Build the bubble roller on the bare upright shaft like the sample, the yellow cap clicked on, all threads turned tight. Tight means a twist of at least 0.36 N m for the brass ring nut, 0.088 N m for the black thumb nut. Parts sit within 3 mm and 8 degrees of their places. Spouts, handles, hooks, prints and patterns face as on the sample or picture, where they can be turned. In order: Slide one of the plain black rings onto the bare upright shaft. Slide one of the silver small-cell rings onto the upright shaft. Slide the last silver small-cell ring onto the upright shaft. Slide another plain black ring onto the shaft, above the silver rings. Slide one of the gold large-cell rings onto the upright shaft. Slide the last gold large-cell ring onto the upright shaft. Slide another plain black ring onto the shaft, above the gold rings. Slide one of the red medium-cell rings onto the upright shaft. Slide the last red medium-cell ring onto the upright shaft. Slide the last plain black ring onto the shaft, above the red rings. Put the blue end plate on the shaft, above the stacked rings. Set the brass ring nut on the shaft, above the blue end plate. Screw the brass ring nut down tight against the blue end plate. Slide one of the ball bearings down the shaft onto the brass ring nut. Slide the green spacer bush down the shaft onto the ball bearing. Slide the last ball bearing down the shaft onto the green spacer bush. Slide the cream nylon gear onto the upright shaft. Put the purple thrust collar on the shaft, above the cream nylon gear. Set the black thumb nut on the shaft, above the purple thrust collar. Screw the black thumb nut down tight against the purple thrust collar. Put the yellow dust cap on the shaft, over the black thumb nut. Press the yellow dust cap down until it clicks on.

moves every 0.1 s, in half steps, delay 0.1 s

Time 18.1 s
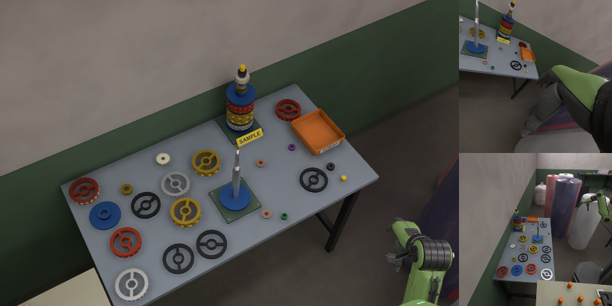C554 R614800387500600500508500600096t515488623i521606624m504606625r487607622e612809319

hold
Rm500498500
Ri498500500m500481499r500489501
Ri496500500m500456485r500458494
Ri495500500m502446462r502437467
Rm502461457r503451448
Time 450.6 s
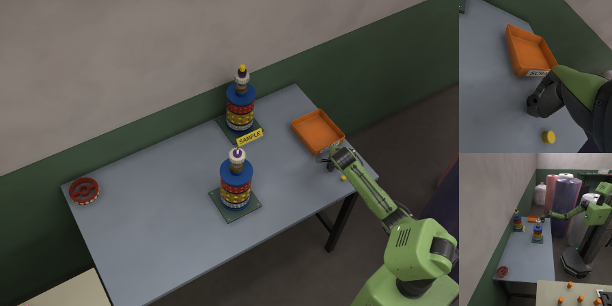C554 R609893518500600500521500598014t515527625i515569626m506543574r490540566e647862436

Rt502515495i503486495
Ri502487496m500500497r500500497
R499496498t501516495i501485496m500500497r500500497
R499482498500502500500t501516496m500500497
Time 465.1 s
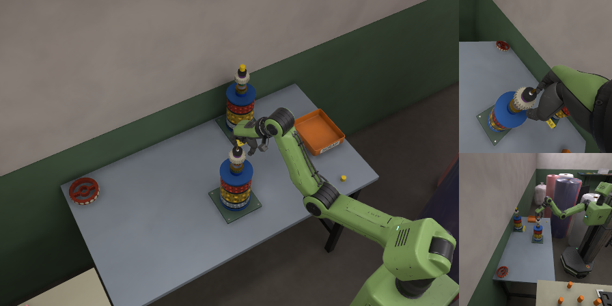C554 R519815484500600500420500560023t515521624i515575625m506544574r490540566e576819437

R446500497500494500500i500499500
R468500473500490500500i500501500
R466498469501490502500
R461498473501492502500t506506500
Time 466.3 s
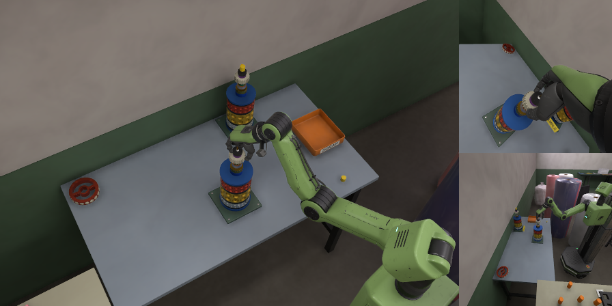C554 R515815478500600500417500556026t515521625i517580626m506544574r490540566e574819434

R514500510i498486499
Ri498484498
Ri498483498
Ri498481497
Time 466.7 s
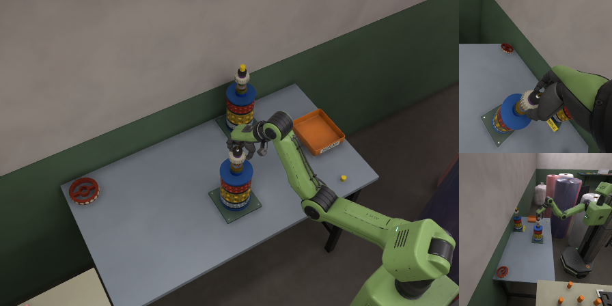C554 R515815479499600500418499557027t515521625i517581626m506544574r490540566e574819434

Ri498480497
R514500510i498478496
R501498516i499477496
R487498523i499476495
R494498506499498498500i500480495
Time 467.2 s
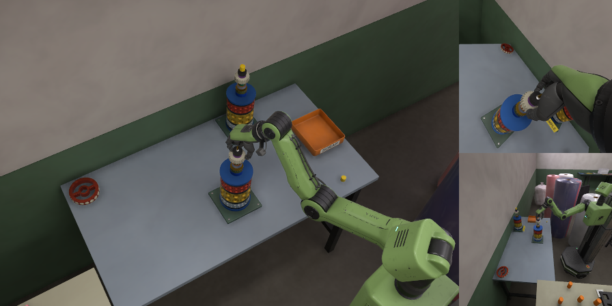C554 R514815480499600500417499557024t515521625i516576626m506544574r490540566e574818434

R509496482500496500500i500486496
R518496492500500500500i500489497
R521496518500508500500
R537496528500512500500i501485497
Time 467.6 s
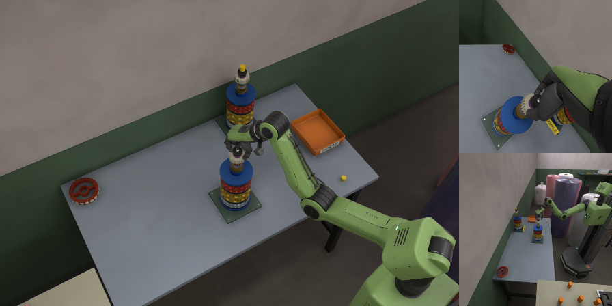C554 R513815479499600500417499555022t515521625i514572625m506544574r490540566e573818434

R553498531500512500500i501486497
R521500531
R464498525
R443496500500496500500i499506502
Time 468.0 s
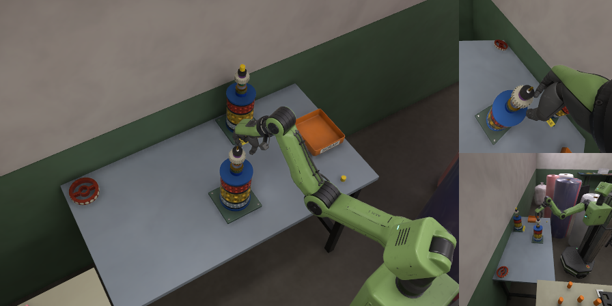C554 R518815485499600500421500561017t515521625i516561623m506544574r490540566e576818437

R463500477502490499500i499512503
R469500470500490500500i499512503
R459500474500490500500t506506500i500507501
R489500474
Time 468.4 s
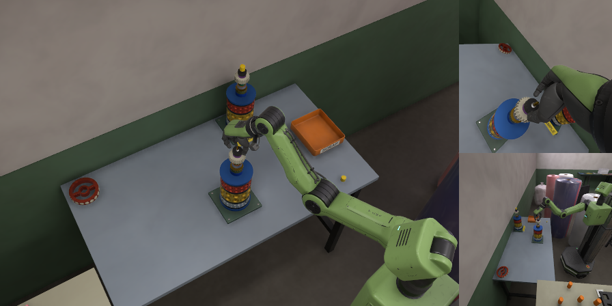C554 R509815483500600500417500556027t511515625i515570625m506544574r490540566e573813435

R540502474t503509499
R559502487501502502500t501502500
R542498501500504500500t499499500
R522500509499506498500
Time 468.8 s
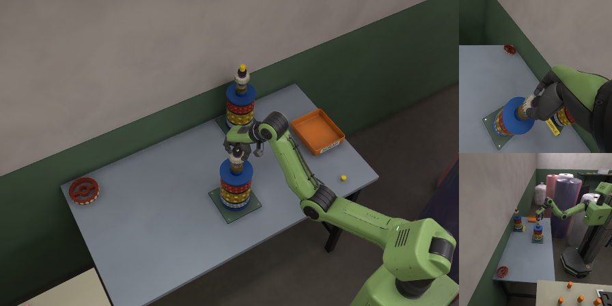C554 R513815478499600500416499554022t516522624i515574626m506544574r490540566e573819433

R519500519499506498500i499493499
R522500520500506500500i498491499
R518500515i498489499
Ri498486499
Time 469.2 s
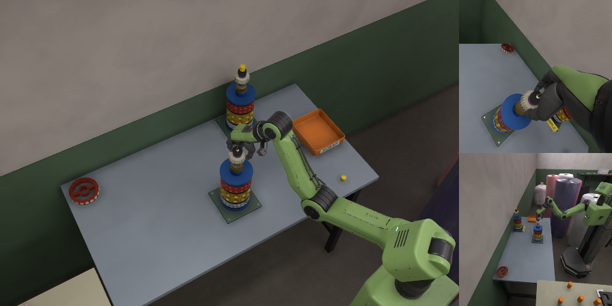C554 R515815479499600500418499557027t515521624i517582626m506544574r490540566e574819434

Ri498484498
Ri498482498
Ri498481497
Ri498480497
R515500512i499478496
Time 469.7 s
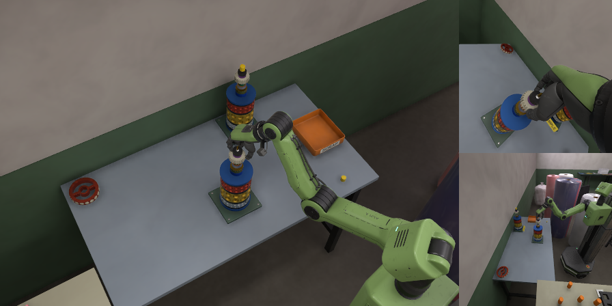C554 R515815479499600501418499557026t515521624i516581626m506544574r490540566e574819434

R502500518i499477496
R487500523i499477496
R490498520i500480496
Ri500487496
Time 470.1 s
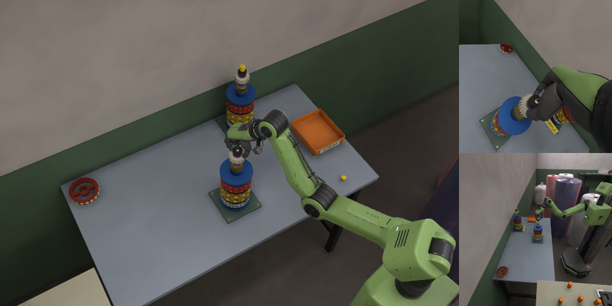C554 R512815481499600500418499557020t515521624i515567625m506544574r490540566e574817435

R506498506i500491497
Ri500493498
R504498501t500504500i500497500
R504498501500500500500t500506500i500503501
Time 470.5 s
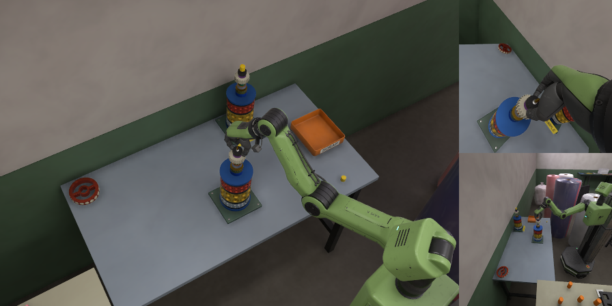C554 R512815482499600500418499558018t515521625i515565624m506544574r490540566e574816435

Rt500506500i500504501
Rt500503499i501498500
R501500502t500508498i501489498m500500498r500500498
R501500502t501516496i502485496m500500497r500500497
Rt501517496i502485496m500500497r500500497
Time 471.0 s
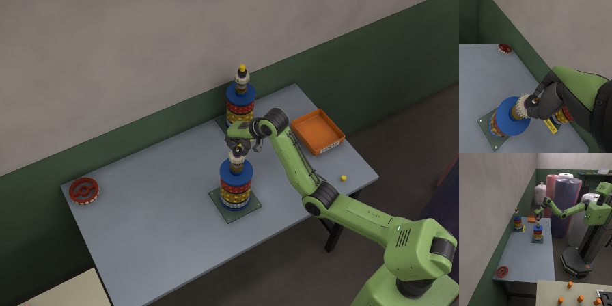C554 R512815482499600500418499557016t515525624i516567625m506544573r490540565e574816435

Rt501519495i502485496m500500497r500500497
Rt501518495m500500497r500500497
Rm500500497r500500497
Rm500500497r500501497
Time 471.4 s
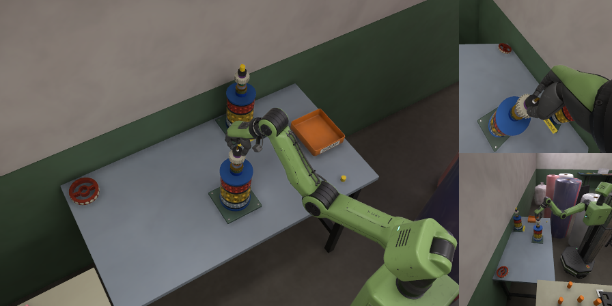C554 R513815482499600500418499557014t516526624i516566625m507544569r490541561e574816435

hold
Rm500500497r500501498
hold
Rm500501497r500501498
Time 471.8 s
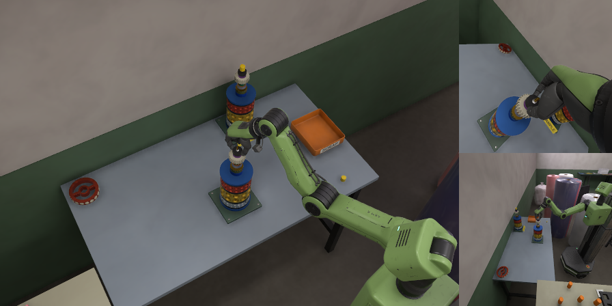C554 R513815482499600500418499557014t516526624i515566625m507544566r490542558e574816435

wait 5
Rt501511497i502489497m500500501r500500501
Rt500497500i500503500m500500502r500499502
Rt498495500i501505500m500500503
Rt493497500i507503500r500499502
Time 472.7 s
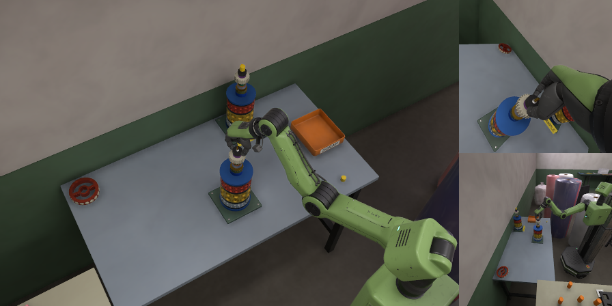C554 R512815482499600500418499557016t516524624i516567625m507545564r490542557e574816435

Rt487502500i513498500m500500502r500500502
Rt484507500i515493500m500500502r500500502
Rt488509500i510492500r500500502
Rt499511500i502490499m500500502
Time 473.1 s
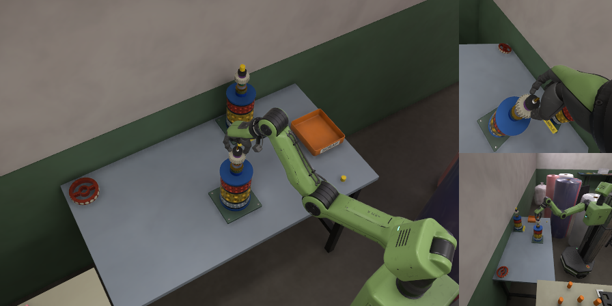C554 R512815482499600500418499557016t502524625i529567625m507545567r490542559e574816435

Rt509515499i494486497
Rt513517498i490484495r500500501
Rt515511499i491487495
hold
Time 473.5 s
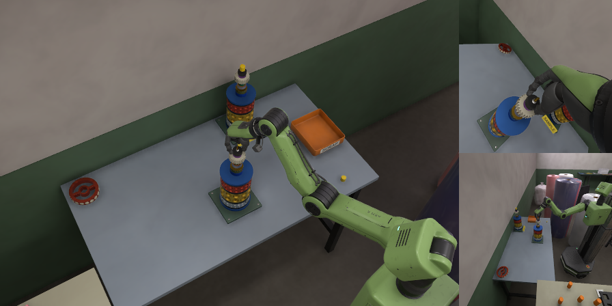C554 R513815482499600500418499557004t499533624i531559625m507545569r490541561e574816435

Rt517511498
Rt517512497i492487494m500500501
Rt518513496i491487493
Rt518516495
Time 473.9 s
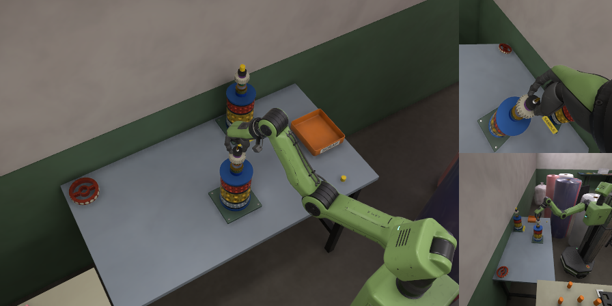C554 R512815482499600500418499557008t501530624i528560625m507545569r490541561e574816435

Rt518517495i494485494
Rt518518495i495484495r500500501
hold
Rt513516496i499485495
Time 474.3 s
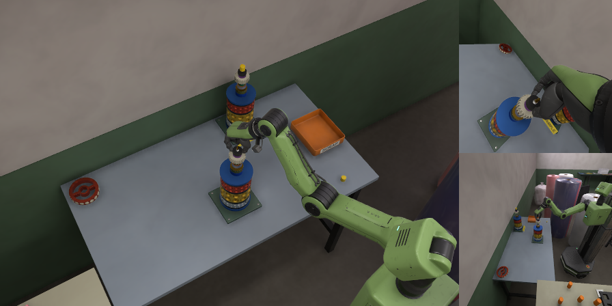C554 R512815482499600500418499557012t504527624i519564625m507545570r490541562e574816435

Rt513507499i500493498
Rt511496500i499503499
Rt510494501i498505500
hold
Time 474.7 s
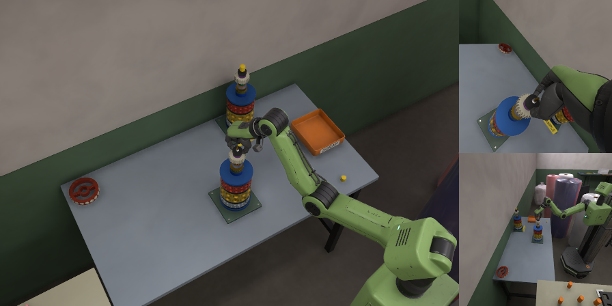C554 R513815482499600500418499557016t510525624i516567625m507545570r490541562e574816435

Rt501498500i500502500
Rt499499500
hold
Rm500500501
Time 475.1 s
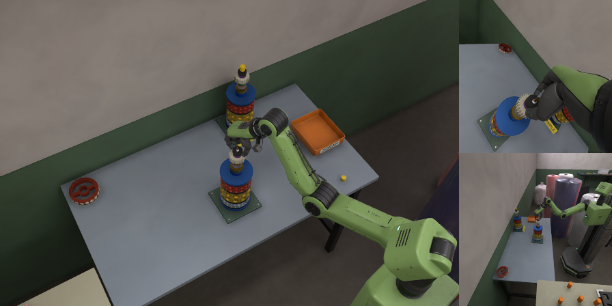C554 R512815482499600500418499557022t516521624i515571625m507545570r490541562e574816435

Rt499501500i500501500m500499504r500499503
Rr500499504
R500496500t499497500i500505500m500499503
R500482500
R502464499500502500500
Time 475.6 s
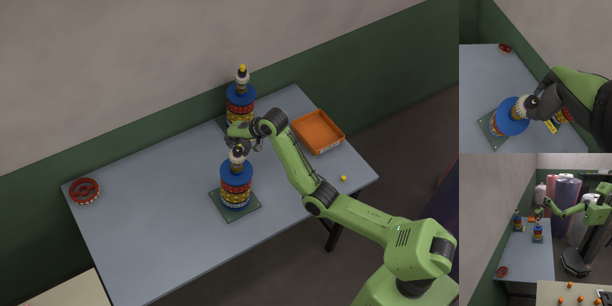C554 R512814482499600500418499557024t515520625i515574625m507543574r490540566e574816435

R503444497500504500500
R506436498498506501500t500505500i500496500
R519452506499514509500
R537480517499522515500i500496500
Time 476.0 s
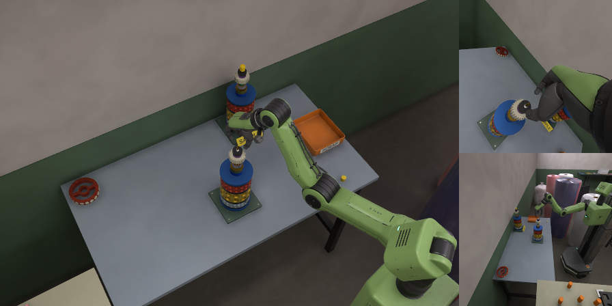C554 R513802482498600500421499561023t515521625i515574625m507543574r490540566e573807437

R563512530499528515500t500504499i500497500
R580536537498528513500t500512497i501489498m500500498r500500498
R586552530499526509500t500502500i500498500m499500500r500500499
R584558524499526504500t500507499i501492499m500500499r500500498
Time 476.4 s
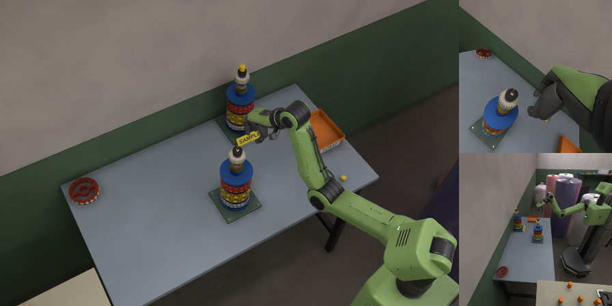C554 R527806489487599501435491576010t515530623i516566624m507543573r490540565e579817440

R582564519499524503500t500494501i500504501m500500501r500500501
R581568515499524503500
R580570511498524501500i499505501
R578570507500524500500
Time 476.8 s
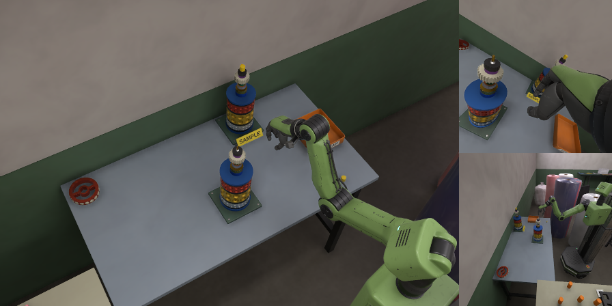C554 R545820492484599503451490587015t515525624i516568625m506543574r490540566e591835442

R580570505499524498500
R581568502497524499500
R580566500497526497500
R580566500499526496500
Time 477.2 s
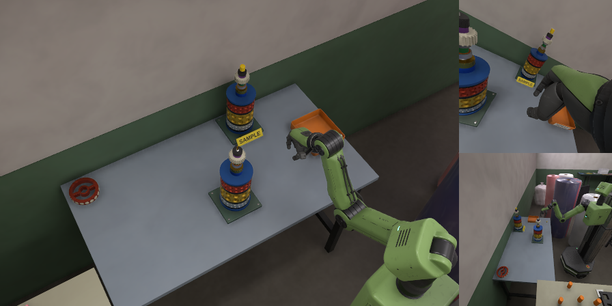C554 R563836493485599505468490594017t515524624i515570626m506543574r490540566e606850440

R583564497499526496500
R585562497498528494500
R585562497496528495500
R585560495496530493500
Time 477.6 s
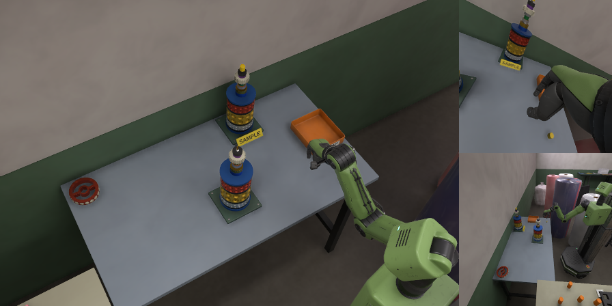C554 R581850492489599506488492599017t515524624i515570626m506543574r490540566e624860437

R586558492496530493500
R586558492497530492500
R585560495497530492500
R583562495495532491500
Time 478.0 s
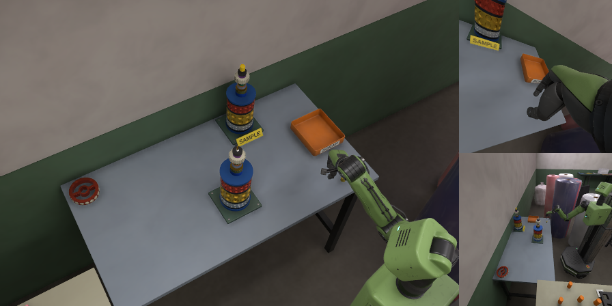C554 R600863491496600506511495599017t515524624i515570626m506543574r490540566e644864433

R578566499493534492500
R571566506494534494500
R551556514495528497500
R532544519496522499500
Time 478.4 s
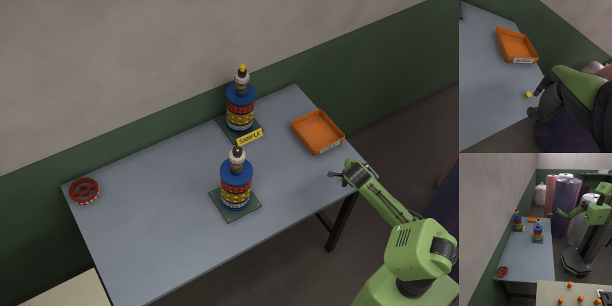C554 R616877491501600501534498594017t515524624i515570626m506543574r490540566e660864429

R513522513498512501500
R503506503
hold
hold
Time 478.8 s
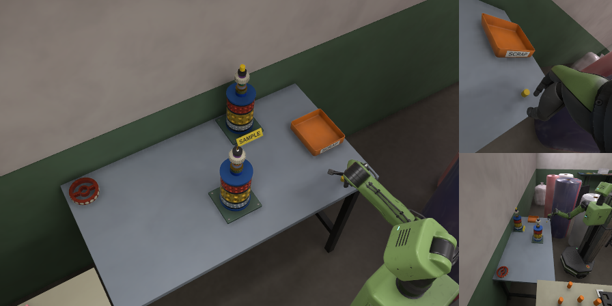C554 R619882493500600500542500591017t515524624i515570626m506543574r490540566e662864428

hold
R500500500
R500500513
R501502534
R498510545
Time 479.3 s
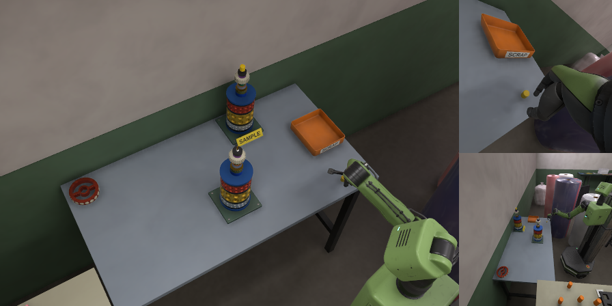C554 R619882495501600500541500591017t515524624i515570626m506543574r490540566e662864428

R498522545
R500528532
R500532513501498502500
R501530502500496500500
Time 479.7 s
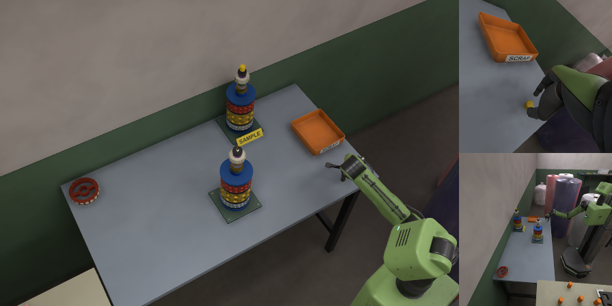C554 R619887503500600499541500591017t515524624i515570626m506543574r490540566e659863431

R500526500500494500500
R498518501
R499508498
hold
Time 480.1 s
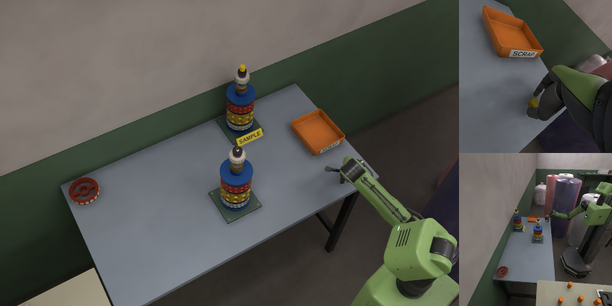C554 R619892504500600499538501592017t515524624i515570626m506543574r490540566e659864429

hold
hold
Rt500504501i500494500
hold
Rt500505500i500494500
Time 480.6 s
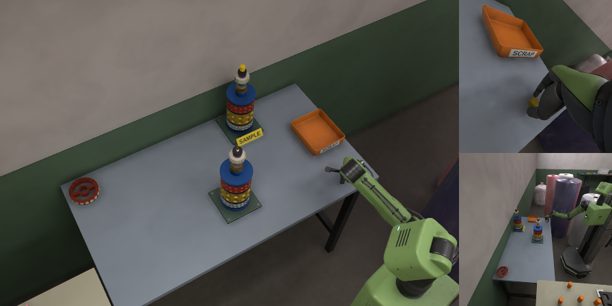C554 R619892503500600500538500592014t515526625i515567626m506543574r490540566e660864429

Rt500506500i501494500
Rt500505500i501494500
Rt500501500i500497500
Rt500506498i500493498r500500499
